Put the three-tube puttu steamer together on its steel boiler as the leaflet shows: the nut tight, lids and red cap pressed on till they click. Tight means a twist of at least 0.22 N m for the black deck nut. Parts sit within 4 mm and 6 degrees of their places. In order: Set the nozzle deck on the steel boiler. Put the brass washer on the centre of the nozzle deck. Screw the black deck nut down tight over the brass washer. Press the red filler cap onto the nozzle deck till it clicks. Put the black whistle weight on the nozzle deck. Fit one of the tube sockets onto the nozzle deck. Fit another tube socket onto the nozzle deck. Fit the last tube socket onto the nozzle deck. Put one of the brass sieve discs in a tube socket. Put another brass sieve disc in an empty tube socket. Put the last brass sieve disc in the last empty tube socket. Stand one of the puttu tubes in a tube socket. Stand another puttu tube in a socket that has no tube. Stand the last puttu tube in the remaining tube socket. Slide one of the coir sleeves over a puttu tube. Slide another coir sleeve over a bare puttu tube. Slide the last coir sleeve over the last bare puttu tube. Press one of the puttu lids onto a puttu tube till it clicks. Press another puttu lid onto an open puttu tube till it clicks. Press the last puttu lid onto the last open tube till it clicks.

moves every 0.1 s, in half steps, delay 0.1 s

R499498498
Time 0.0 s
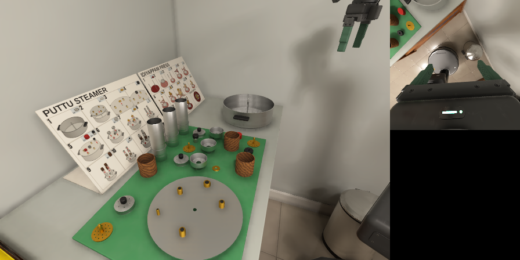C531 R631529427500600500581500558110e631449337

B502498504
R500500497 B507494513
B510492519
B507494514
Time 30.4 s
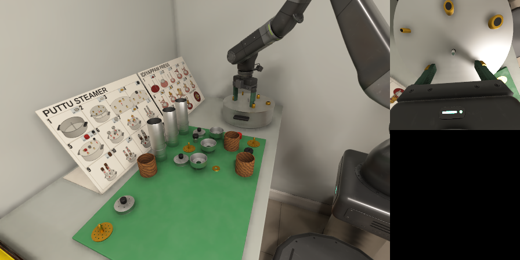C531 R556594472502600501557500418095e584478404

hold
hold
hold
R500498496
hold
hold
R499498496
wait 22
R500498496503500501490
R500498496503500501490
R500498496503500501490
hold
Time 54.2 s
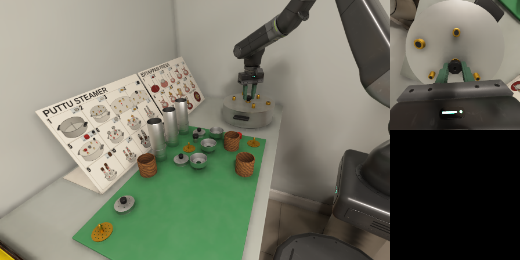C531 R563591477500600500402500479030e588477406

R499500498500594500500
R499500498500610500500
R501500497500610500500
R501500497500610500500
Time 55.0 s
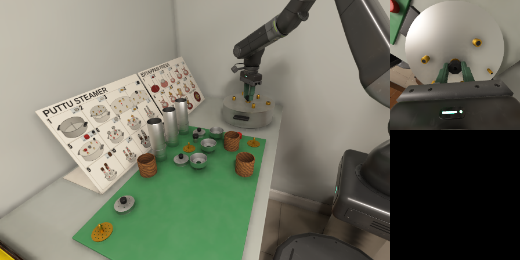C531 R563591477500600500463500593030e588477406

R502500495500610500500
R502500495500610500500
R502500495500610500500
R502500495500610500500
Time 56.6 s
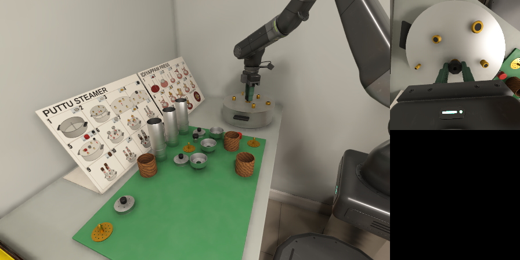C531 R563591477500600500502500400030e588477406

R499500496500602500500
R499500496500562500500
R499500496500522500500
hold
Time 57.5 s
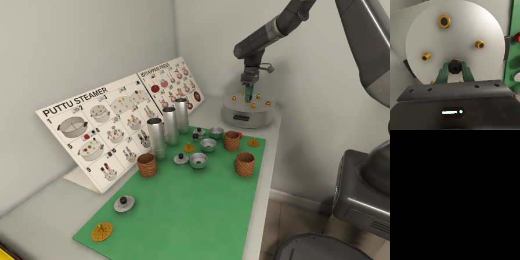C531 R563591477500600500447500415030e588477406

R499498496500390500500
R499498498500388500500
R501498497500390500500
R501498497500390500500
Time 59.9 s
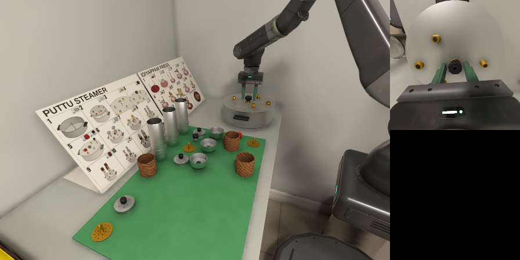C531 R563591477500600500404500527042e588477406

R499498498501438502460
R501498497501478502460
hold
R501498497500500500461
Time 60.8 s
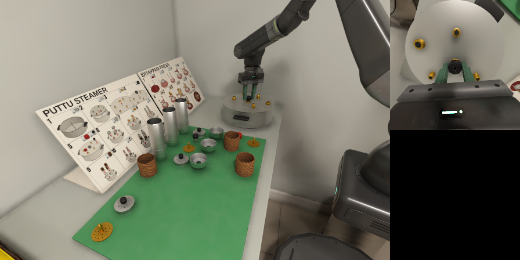C531 R563591477500600500402500478032e589477406

R499498498500608500500
R501498497500610500500
R501498497500610500500
R501498497500610500500
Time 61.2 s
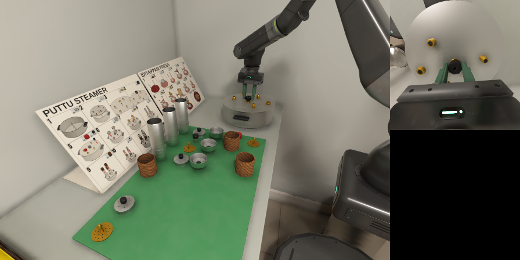C531 R563591477500600500421500562032e588477406

R501498497500610500500
R503498497500610500500
R503498497500610500500
R502498495500612500500
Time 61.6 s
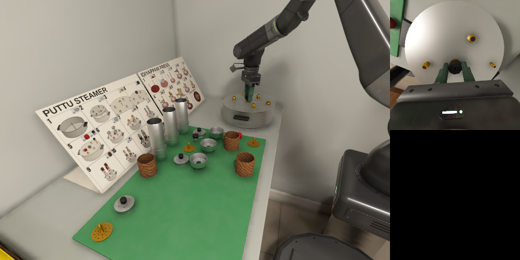C531 R563591477500600500494500600032e588477406

R502498495500612500500
R502498495500610500500
R502498495500610500500
R502498495500610500500
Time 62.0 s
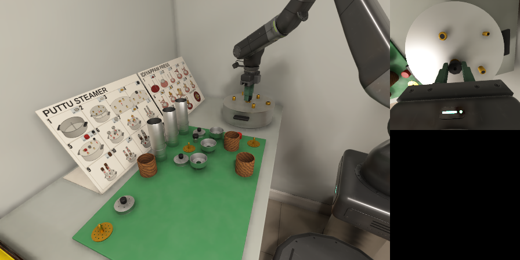C531 R563591478500600500571500571032e588477406

R502498493500610500500
R502498493500610500500
R502498493500610500500
R502498493500610500500
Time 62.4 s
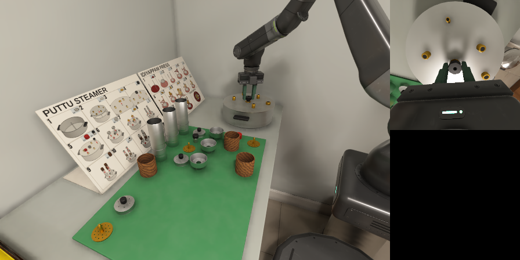C531 R563591478500600500600500494032e588478407

R500498494500610500500
R500498494501610502500
R500498494501610502500
R498498494500610500500
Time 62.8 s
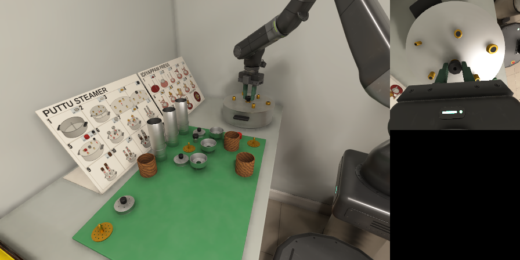C531 R563591478500600500562500421032e588478407

R498498494500610500500
R498498494501610502500
R498498494501610502500
R498498494500602500500
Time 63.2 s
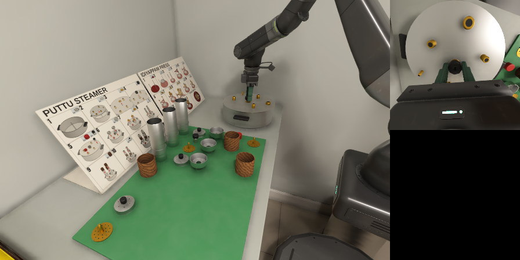C531 R563591477500600500482500402032e588478407

R497498497500564500500
hold
hold
hold
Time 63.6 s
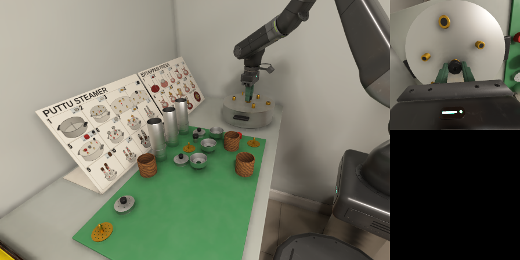C531 R563591477500600500446500416032e588478407

R497498497500500500516
hold
hold
hold
R501488497
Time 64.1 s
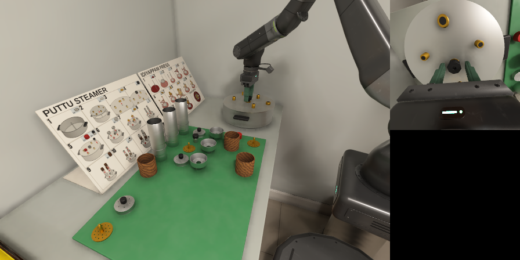C531 R563591477500600499445500416048e588478407

R503468497
R498460490503492501500
R494464479502482499500
R484480459500464500500
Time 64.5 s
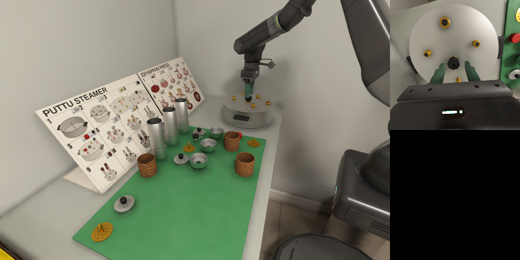C531 R562585476500600500449500414048e589475404

R473496437500444500500
R469506422500430500500
R468508418500424500500
R467510416500424500500
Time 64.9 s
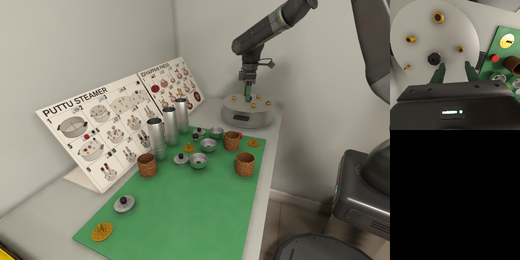C531 R557585462500600500492500400048e588470396

R467510416500424500500
R467508416498424501500
R467508416498424501500
R468516418500426500500
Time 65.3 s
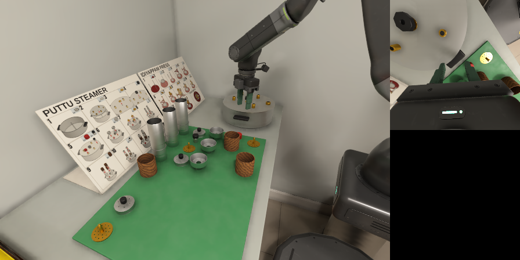C531 R550587446500600500542500409048e585466387

R469524422500428500500
R474538435498440501500
R484554455498458501500
R492558473500476500500
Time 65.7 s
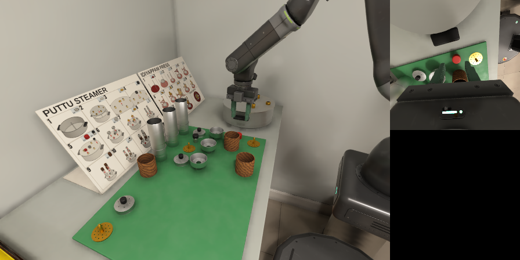C531 R543594428500600500585500447048e581465380

R497544488
R501526497
R502510499
hold
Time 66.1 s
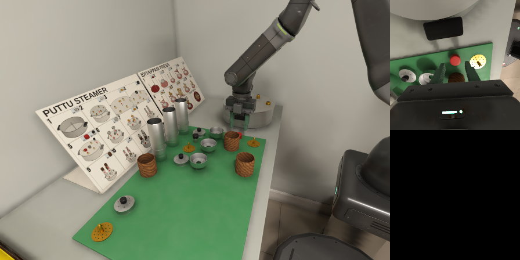C531 R542603426500600500588500453048e575469382

hold
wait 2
R503498501
hold
hold
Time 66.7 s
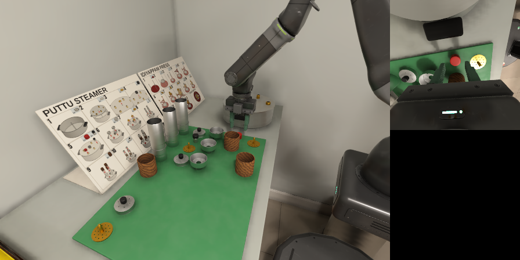C531 R542603426500600500588500453048e575470382

hold
R503478501500494500500
R504456505500484500500
R508454516500462500500
R514462529500438500500
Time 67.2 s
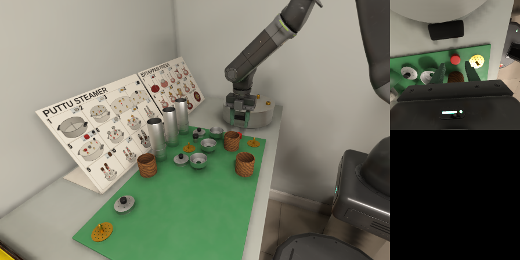C531 R542600427500600500590500456048e578467380

R516474535500426500500
R516482535500422500500
R516486535500420500500
R518488534500420500500
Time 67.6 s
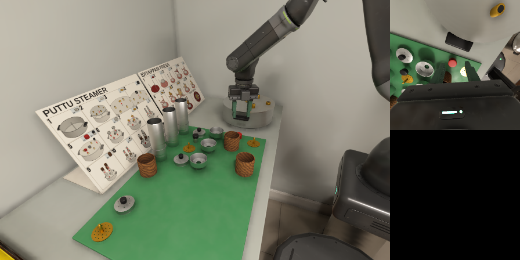C531 R545592433500600500600500502048e582466382

R516490537500422500500
R516490535500422500500
R516488535502422499500
R516488535502422499500
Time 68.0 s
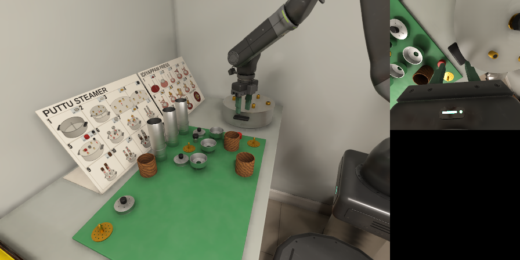C531 R549590442500600499576501565048e584466386

R516488535500422500500
R516488535500422500500
R516488535500422500500
R515488533500420500500
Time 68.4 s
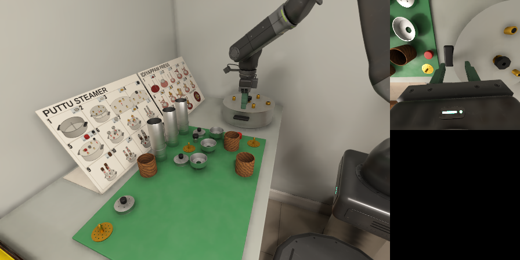C531 R552587450500600500526500596048e586467390

R516488535502420499500
R516488535502422499500
R516488535500422500500
R517490532500422500500
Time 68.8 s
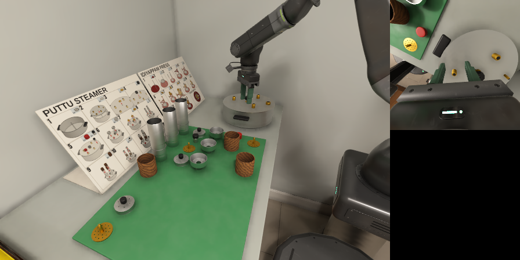C531 R555585458500600500466500594048e587469393

R515488533501422502500
R516486535501422502500
R516488535502422499500
R516488535502420499500
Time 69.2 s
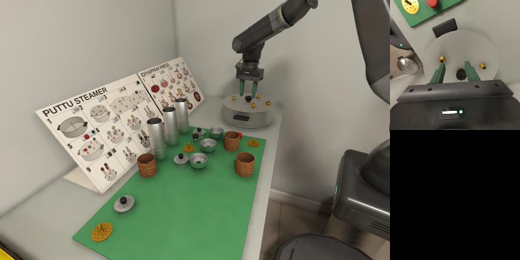C531 R559583466500600500419500558048e589470397

R515488533500420500500
R515490533500424500500
R513496527500436500500
R510502520500450500500
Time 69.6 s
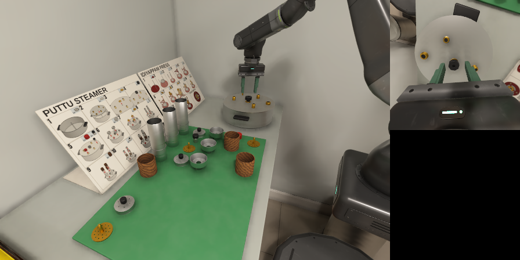C531 R562581474500600500400500502048e590472401

R506502509500472500500
hold
R501498497
hold
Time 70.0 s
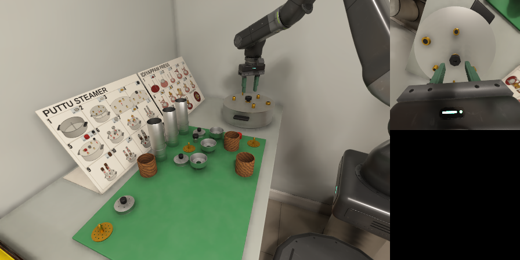C531 R563581477500600499402500478048e590474403

hold
R499498498
R499504498502494499500
R499516498502482499500
R500526496501478502500
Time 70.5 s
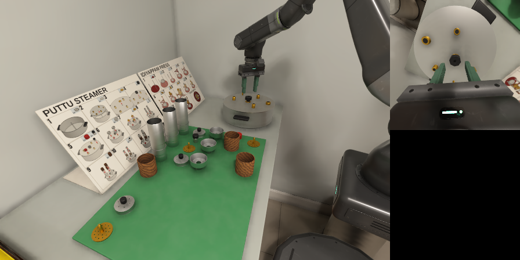C531 R563582477501600500403501475048e590474403

R501534497501482502500
R501534497500488500500
R501528497
R501516497500498500500
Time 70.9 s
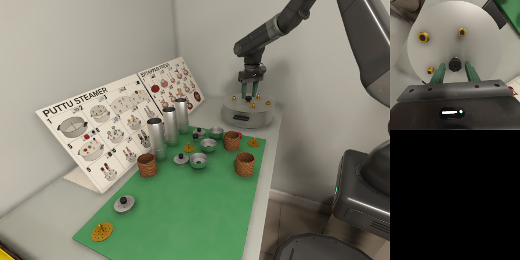C531 R563589477500600500407500464048e589477406

hold
hold
R499498498500500500460
R499498498500500500460
R499498498500500500460
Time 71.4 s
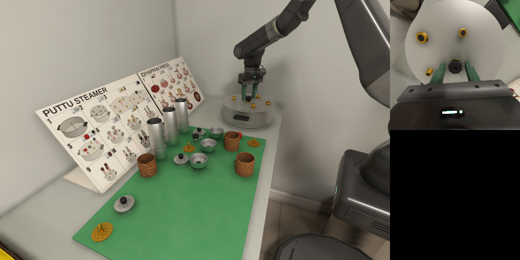C531 R563591477500600500407500463048e588478407

hold
R501498497500500500469
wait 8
R500498496
hold
hold
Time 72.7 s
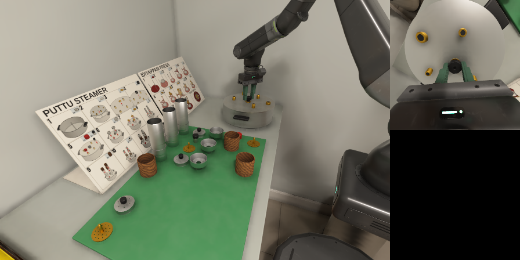C531 R563591477500600500407500463030e588478407

R500498496500548500500
R500498496500598500500
R500498496500614500500
R500498496500614500500
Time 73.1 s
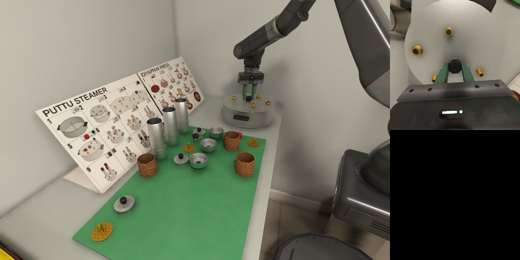C531 R563591477500600500400500509030e588478407

R500498496500614500500
R500498496500614500500
R500498496500614500500
R500498496500616500500
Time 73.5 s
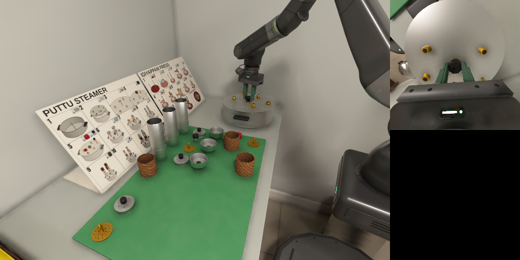C531 R563591477500600500442500582030e588478407

R500498496500616500500
R500498496500614500500
R500498496500614500500
R499498496500614500500
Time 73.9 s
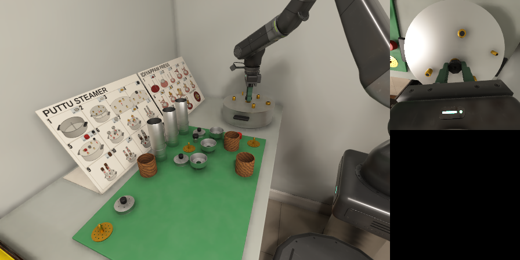C531 R563591477500600500526500597030e589477406

R499498496500614500500
R499498496500614500500
R500498496500614500500
R500498496500614500500
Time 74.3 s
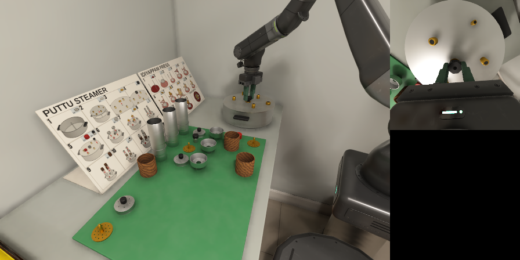C531 R563591477500600500591500542030e588477406

R500498496500614500500
R500498496500614500500
R500498496500614500500
R500498496500614500500
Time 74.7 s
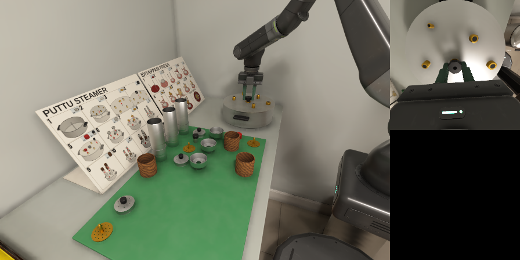C531 R563591477500600500591500458030e588477406

R500498496500614500500
R500498496500614500500
R500498496500614500500
R500498496501614502500
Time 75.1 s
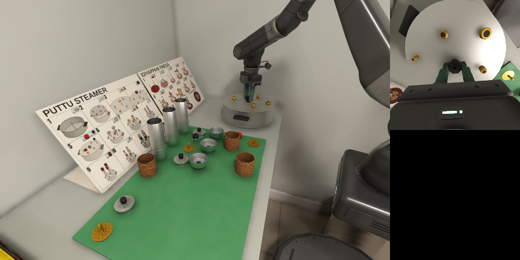C531 R563591477500600500526500403030e588478407

R500498496501614502500
R500498496500604500500
R500498496500564500500
R500498496500522500500
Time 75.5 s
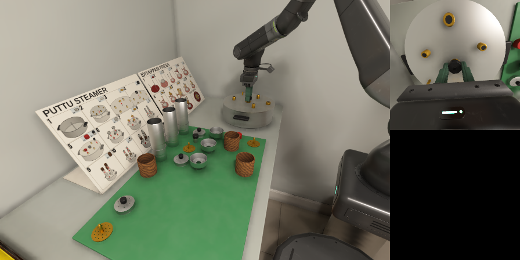C531 R563591477500600500449500414030e588478407

R500498496500504500500
hold
R500498496500500500512
hold
hold
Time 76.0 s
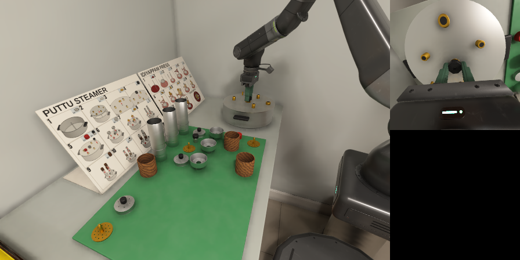C531 R563591477500600500445500416030e588478407

hold
R501498497501490502500
R501498497501452502500
R501498497500410500500
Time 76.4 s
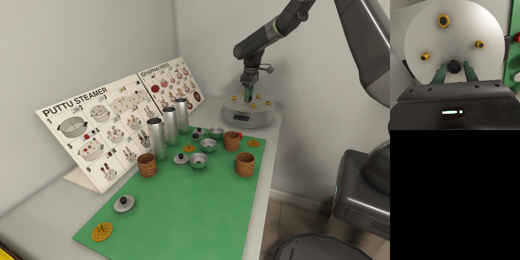C531 R563591477500600500448500415042e588478407

R499498498502392499500
R499498498500388500500
R501498497500388500500
R502498499500390500500
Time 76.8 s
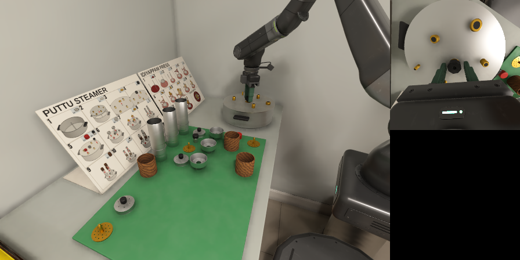C531 R563591477500600500521500402042e588478407

R501498497500390500500
R501498497500388500500
R501498497500388500500
R501498497500388500500
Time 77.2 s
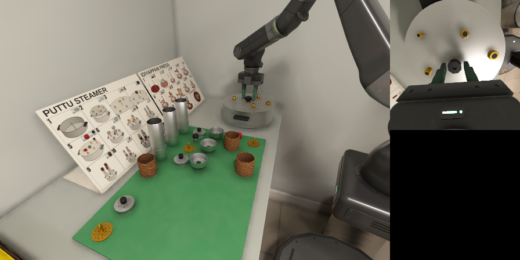C531 R563591477500600500588500452042e588478407

R499498498500388500500
R499498498500390500500
R501498497500390500500
R501498497500388500500
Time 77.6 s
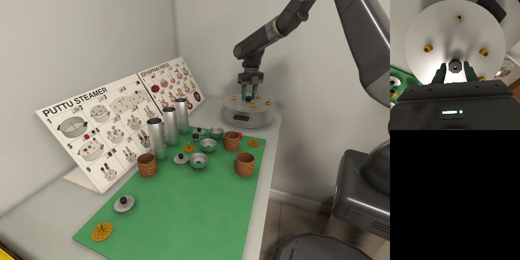C531 R563591477500600500594500534042e588478407

R501498497500388500500
R499498498500388500500
R499498498500388500500
R501498497501390502500
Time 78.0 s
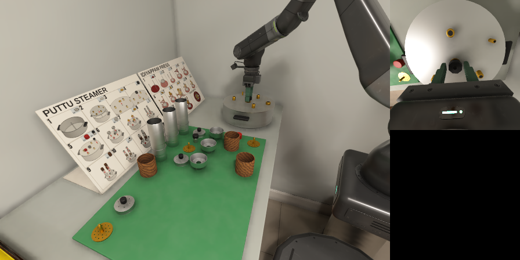C531 R563591477500600499535500594042e588478407

R501498497501390502500
R501498497502388499500
R499498498502388499500
R501498497500396500460
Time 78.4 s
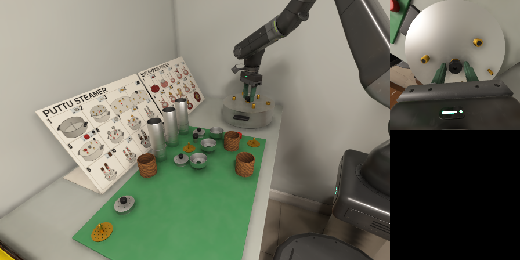C531 R563591477500600500462500593042e588478407

R501498497500436500460
R501498497500478500460
R501498497500498500469
hold
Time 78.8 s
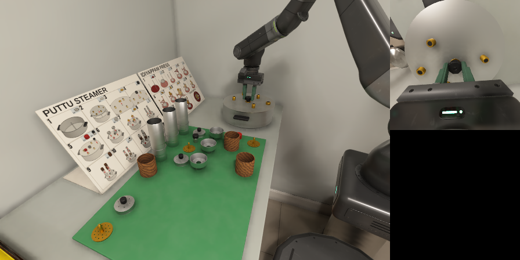C531 R563591477500600500416500554030e588478407

hold
R501498497500548500500
R501498497500594500500
R501498497500610500500
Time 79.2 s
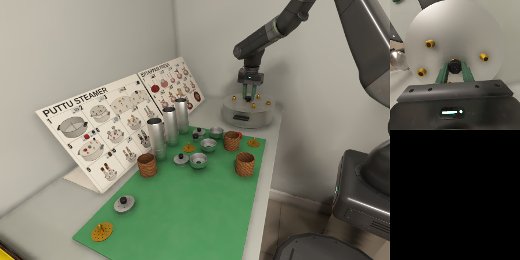C531 R563591477500600500425500566030e588478407

R501498497500612500500
R500498496500612500500
R500498496500612500500
R500498496500612500500
